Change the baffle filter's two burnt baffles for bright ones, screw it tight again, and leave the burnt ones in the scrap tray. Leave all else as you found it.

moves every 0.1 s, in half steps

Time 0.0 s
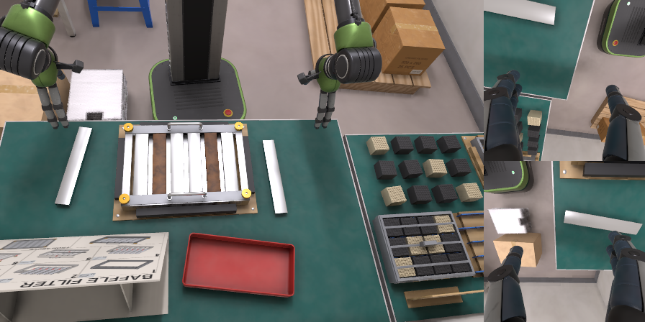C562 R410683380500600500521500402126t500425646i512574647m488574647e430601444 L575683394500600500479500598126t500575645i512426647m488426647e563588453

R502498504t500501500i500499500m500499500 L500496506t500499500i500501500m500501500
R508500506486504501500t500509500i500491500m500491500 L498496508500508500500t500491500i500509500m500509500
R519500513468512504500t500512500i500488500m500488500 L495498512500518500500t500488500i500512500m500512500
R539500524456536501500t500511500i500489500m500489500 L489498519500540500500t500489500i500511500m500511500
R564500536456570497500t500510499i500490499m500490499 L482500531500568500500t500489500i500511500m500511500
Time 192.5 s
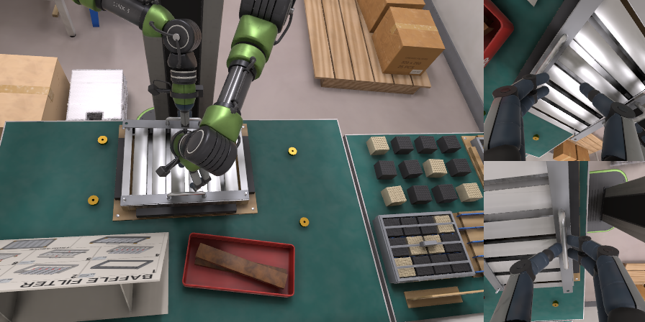C562 R487697381500600500490500599004t500489645i512511646m488510647e407620429 L495694340501600501429500570046t500532646i512469647m488469647e528618406

L621502555498368502500
L621500555498368500500
L621500555498370500500
L621500555498370500500
L619500555498370500500
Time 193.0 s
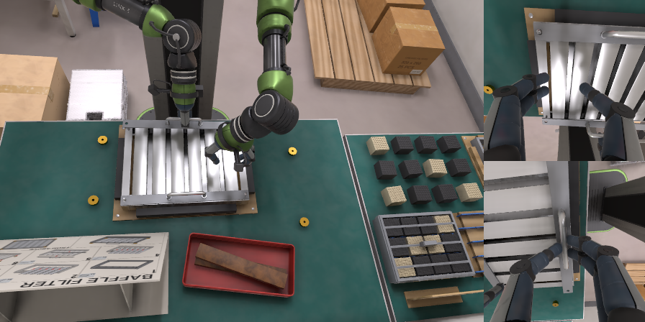C562 R487697381500600500490500599004t500489645i512511646m488510647e407620429 L520695351499600501401499486046t500532646i512469647m488469647e537622435

L619502553498370498500
L615500551500374498500
L598500544498392498500
L576500534498418498500
L547500521498450496500
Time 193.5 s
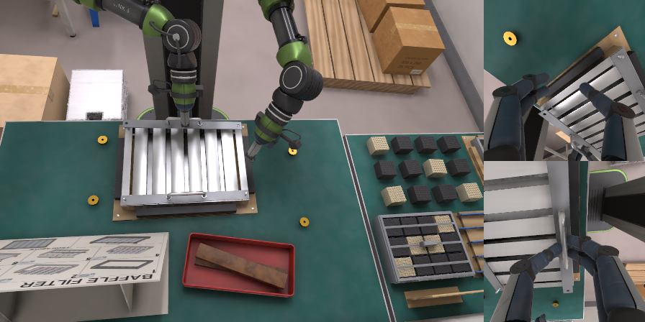C562 R487697381500600500490500599004t500489645i512511646m488510647e407620429 L540695360498600500438499421046t500532646i512469647m488469647e531619454

L526500509498474496500
hold
L504500502
hold
hold
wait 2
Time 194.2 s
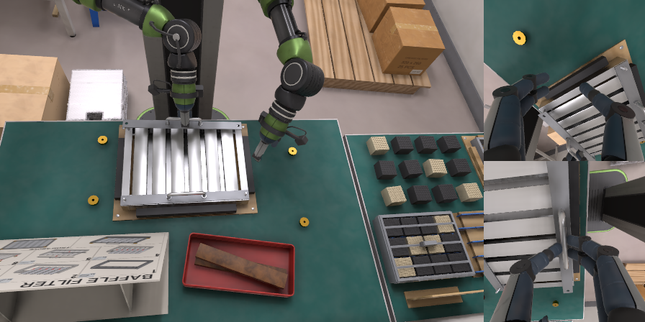C562 R487697381500600500490500599004t500489645i512511646m488510647e407620429 L542695360500600500444500417046t500532646i512469647m488469647e530619456

hold
L498500500
R498498500
hold
hold
L500500502
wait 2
R500500502
R502502502500498498500
R502504502t500508497i500492497m500490496
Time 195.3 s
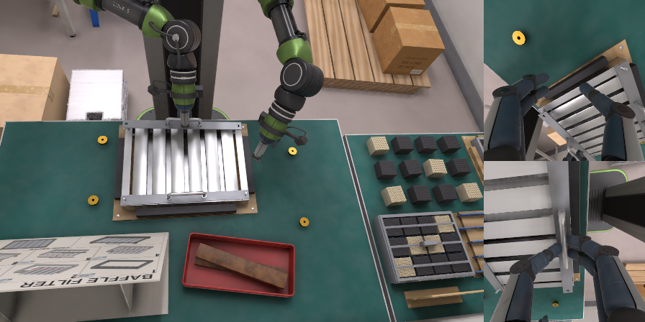C562 R487697381501600500489500599004t500489645i512511646m488510647e407620429 L542695360500600500444500417046t500532646i512469647m488469647e530619456

R502506502502498496500
R502510502502498496500
R502514502
R500518502
R500522502
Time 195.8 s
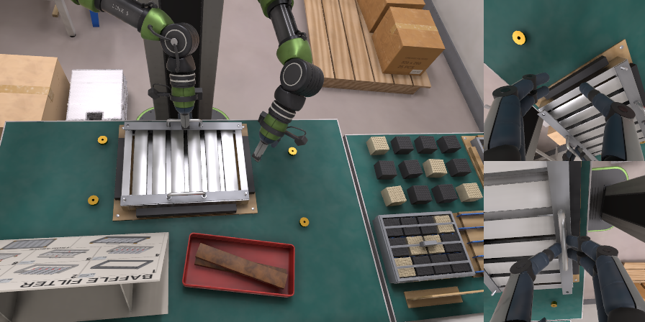C562 R487700381502600501488499599000t500491644i512508645m488507646e407620430 L542695360500600500444500417046t500532646i512469647m488469647e530619456

R500520502
R500514502t500506498
Rt500506498
Ri500498500
R500502500t500498502i500503503m500501502
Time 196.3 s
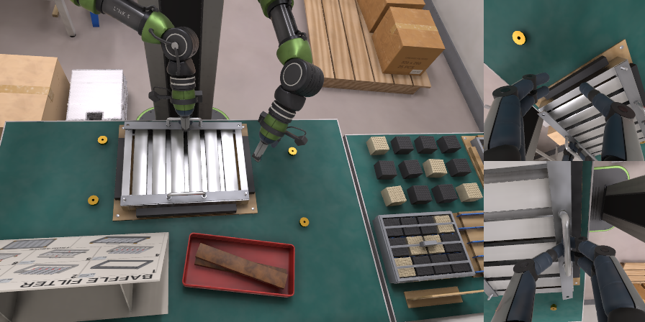C562 R487702381503600501488499599000t500496643i512505644m488503644e408620429 L542695360500600500444500417046t500532646i512469647m488469647e530619456

Rt500499502i500501502
Ri500499502
Ri500500501m500499500
Rt500505498i500496499m500495498
R498502502t500509496i500493497m500492497
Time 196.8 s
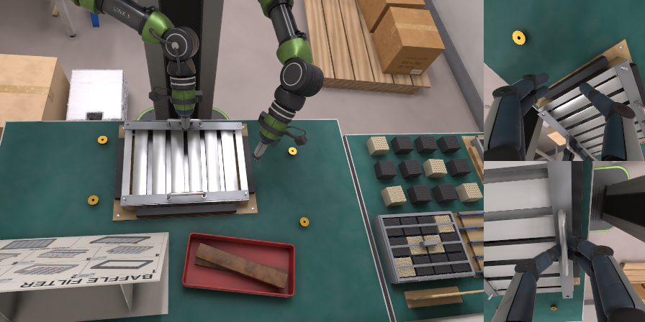C562 R487702381502600501488499599000t500495645i512505646m488504646e408620429 L542695360500600500444500417046t500532646i512469647m488469647e530619456

R498500502
R498496502t500508496m500493497
R500490502t500508496m500493497
R500486502i500494497
R500484502
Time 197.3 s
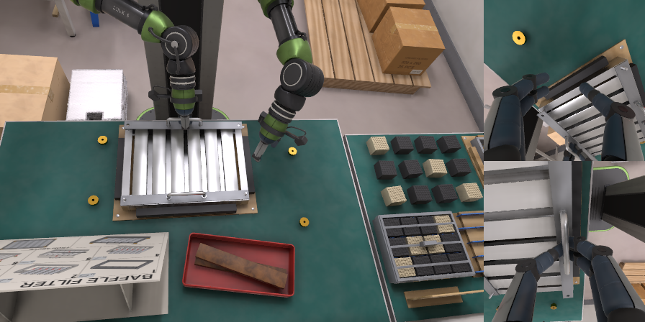C562 R487701381502600501488499599000t500497644i512504646m488503646e407620429 L542695360500600500444500417046t500532646i512469647m488469647e530619456

R500482500
R500486500
hold
hold
R500496502
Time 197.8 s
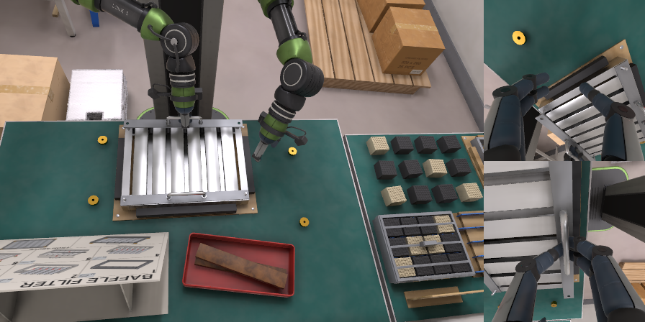C562 R487699381502600501488499599000t500497644i512504645m488503646e407620430 L542695360500600500444500417046t500532646i512469647m488469647e530619456

hold
hold
hold
hold
hold
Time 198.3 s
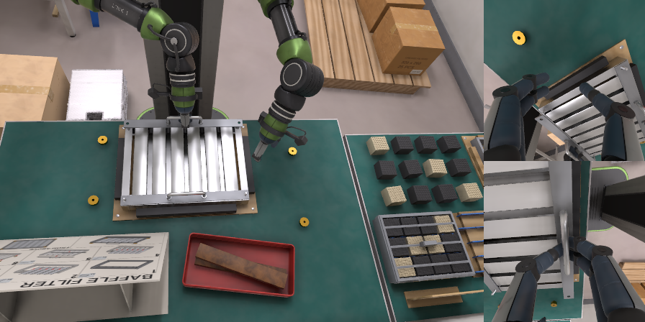C562 R487699381503600501488499599000t500497644i512504645m488503646e407620430 L542695360500600500444500417046t500532646i512469647m488469647e530619456

hold
hold
hold
R500500500500498500500
R500502498502498500500
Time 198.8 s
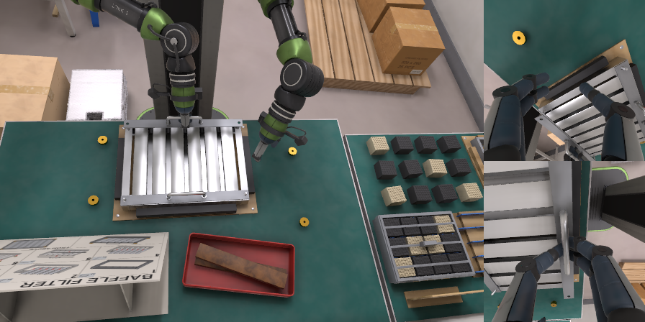C562 R487699381502600501488499599000t500497644i512504645m488503646e407620430 L542695360500600500444500417046t500532646i512469647m488469647e530619456

R502504496502498502500
R502508496504498502500
R500512496
R500516496502500502500
R500520498502500502500
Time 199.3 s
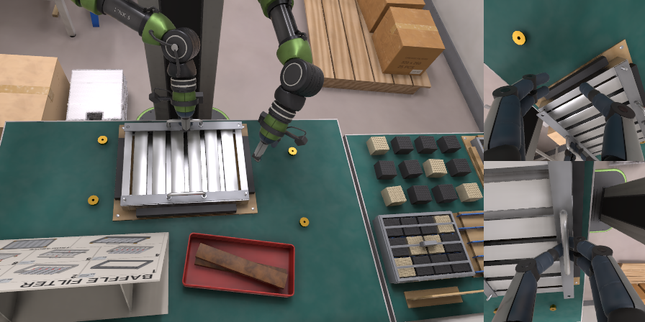C562 R487702380501600503487497599000t500497644i512504645m488503646e409620429 L542695360500600500444500417046t500532646i512469647m488469647e530619456

R500520500
R500518502
R500512502
R500508502
hold
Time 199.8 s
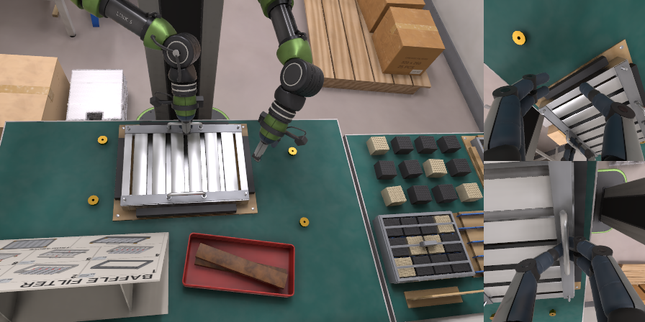C562 R487705380501600504487496599000t500497644i512504645m488503646e410620429 L542695360500600500444500417046t500532646i512469647m488469647e530619456

hold
hold
Rt500505498i500496499m500496498 L509500486500498500500t500499500i500501500
Rt500501500i500500501m500500499 L522502469500496500500t500496499i500504499m500503499
Rt500493501i500506501m500506500 L541506440500494500500t500499500i500501500m500501500
Rt500485501i500514501m500514501 L559508415500490500500t500496499i500504499m500504499
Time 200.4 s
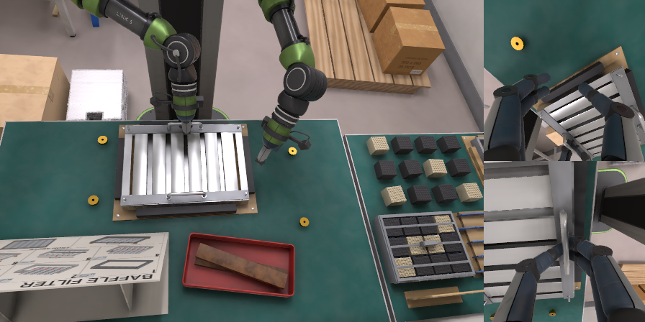C562 R487705380501600504487497599000t500495645i512505646m488505646e410620429 L545696356500600500445500416042t500530645i512471646m488470646e531620452

Rt500482501i500517500m500517501 L572510398500488500500t500500501i500499500m500500501
L579510388500486500500
L583510385500486500500t500501500i500499500
R498498502 L583508385500486500500
R498486502 L581510388500488500500
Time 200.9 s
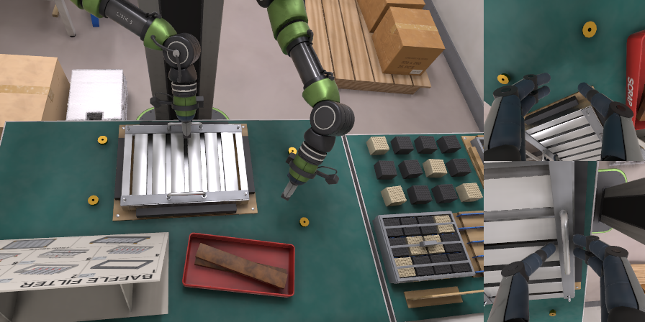C562 R487705380501600504487496599027t500477646i512522646m488521647e410620429 L560698334499600500453500412042t500530645i512471646m488470647e538622428

R498470502 L574516396500488498500
R496452500 L559532417
R490444493500502500500t500496500i500503500m500504500 L541546442498494498500
R470456472500508500500t500493500i500507500m500508500 L522550469
R445476449498516500500t500493500 L509544488
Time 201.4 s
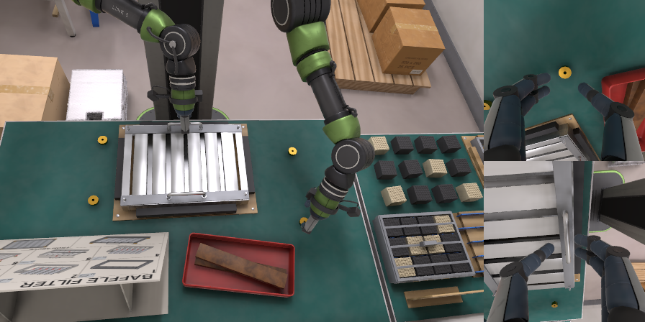C562 R486697378501600504488496599033t500474646i512524647m488524647e408620431 L572706318499600500458500409042t500530645i512471646m488470647e547618408

R418492425498524502500 L502528498
R401502408498528502500
R392506400498530502500
R388508395496532502500
R386510393496532502500
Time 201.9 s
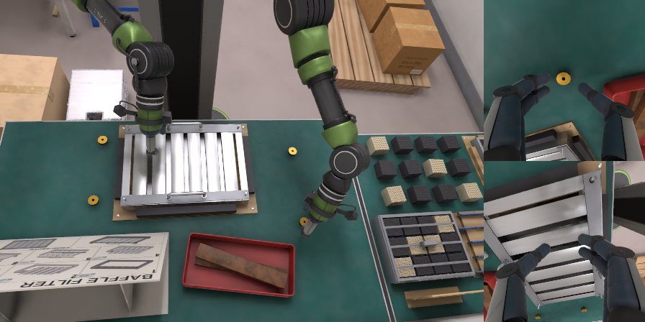C562 R467697360501600503507497600042t500470646i512529647m488529647e411619438 L572709317500600500459500409042t500530645i512471646m488470647e548618406

R386510393496532502500
R386508391496532502500
R384508391496532504500
R386508393496532504500
R390514398496530504500
